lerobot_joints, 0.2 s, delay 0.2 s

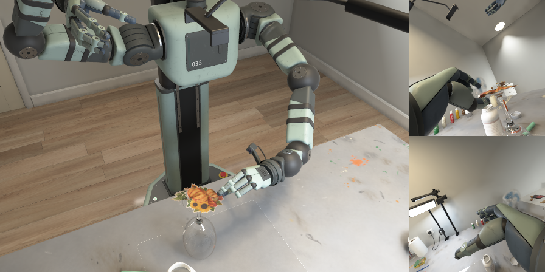R joints 150 75 95 107 76 -1 12, 466 -327 572, 63 69 -35, 76 -65 8, 81, tips 13 -10 103, 18 89 104, 3 90 105, -11 90 102. L joints 80 1 52 48 -52 -16 -45, 576 -174 198, -3 -92 -40, -45 37 -81, 16, tips 13 -19 105, 12 -59 106, 5 -37 62, -8 -34 55. Torso joints 684. Camera 1045 -434 804, -70 32 -63, 42 91 -1
{"right_j1.pos": 149.9, "right_j2.pos": 74.9, "right_j3.pos": 94.8, "right_j4.pos": 107.0, "right_j5.pos": 75.8, "right_j6.pos": -0.6, "right_j7.pos": 12.0, "right_grip.pos": 100, "right_thumb_x.pos": 12.5, "right_thumb_y.pos": -10.3, "right_thumb_z.pos": 103.3, "right_index_x.pos": 17.8, "right_index_y.pos": 89.0, "right_index_z.pos": 104.3, "right_middle_x.pos": 3.3, "right_middle_y.pos": 89.6, "right_middle_z.pos": 105.3, "right_ring_x.pos": -10.6, "right_ring_y.pos": 89.9, "right_ring_z.pos": 102.2, "left_j1.pos": 79.9, "left_j2.pos": 1.5, "left_j3.pos": 52.0, "left_j4.pos": 48.3, "left_j5.pos": -51.9, "left_j6.pos": -16.1, "left_j7.pos": -44.5, "left_grip.pos": 20, "left_thumb_x.pos": 12.5, "left_thumb_y.pos": -19.1, "left_thumb_z.pos": 104.8, "left_index_x.pos": 12.4, "left_index_y.pos": -59.3, "left_index_z.pos": 105.9, "left_middle_x.pos": 5.1, "left_middle_y.pos": -37.1, "left_middle_z.pos": 62.2, "left_ring_x.pos": -8.4, "left_ring_y.pos": -33.8, "left_ring_z.pos": 55.3, "t1.pos": 684.3}

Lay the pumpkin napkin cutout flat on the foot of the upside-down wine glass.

{"right_j1.pos": 149.9, "right_j2.pos": 74.9, "right_j3.pos": 94.8, "right_j4.pos": 107.1, "right_j5.pos": 75.8, "right_j6.pos": -0.5, "right_j7.pos": 12.0, "right_grip.pos": 100, "right_thumb_x.pos": 12.5, "right_thumb_y.pos": -10.3, "right_thumb_z.pos": 103.3, "right_index_x.pos": 17.8, "right_index_y.pos": 89.0, "right_index_z.pos": 104.3, "right_middle_x.pos": 3.3, "right_middle_y.pos": 89.6, "right_middle_z.pos": 105.3, "right_ring_x.pos": -10.6, "right_ring_y.pos": 89.9, "right_ring_z.pos": 102.2, "left_j1.pos": 82.8, "left_j2.pos": 7.0, "left_j3.pos": 49.4, "left_j4.pos": 54.0, "left_j5.pos": -53.7, "left_j6.pos": -15.7, "left_j7.pos": -44.8, "left_grip.pos": 24, "left_thumb_x.pos": 12.5, "left_thumb_y.pos": -15.9, "left_thumb_z.pos": 104.8, "left_index_x.pos": 12.5, "left_index_y.pos": -62.7, "left_index_z.pos": 105.9, "left_middle_x.pos": 5.1, "left_middle_y.pos": -37.0, "left_middle_z.pos": 62.2, "left_ring_x.pos": -8.4, "left_ring_y.pos": -33.8, "left_ring_z.pos": 55.4, "t1.pos": 684.3}
